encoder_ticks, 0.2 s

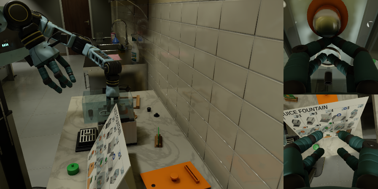R joints 91 78 -82 127 -103 75 -49, 475 -270 1208, 46 8 -89, 17 -98 0, 25, tips 19 -21 131, 19 20 131, -19 21 131, -19 -21 131. L joints 58 22 -77 69 -114 81 -26, 506 112 935, -7 -3 -100, 32 -95 0, 0, tips 19 8 131, 19 -6 130, -19 -15 132, -19 1 129. Torso joints 873. Base. Camera 788 -862 1423, -12 92 -38, 99 12 -1
3082,2934,1111,3494,881,2904,1488,25,19,-21,131,19,20,131,-19,21,131,-19,-21,131,2706,2299,1168,2829,756,2968,1749,0,19,8,131,19,-6,130,-19,-15,132,-19,1,129,873,0,0,2048

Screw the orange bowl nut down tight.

3083,2931,1111,3495,880,2906,1492,25,19,-21,131,19,21,131,-19,21,131,-19,-22,131,2702,2345,1172,2861,760,2965,1732,0,18,8,131,19,0,127,-19,-14,132,-19,0,129,873,0,0,2048
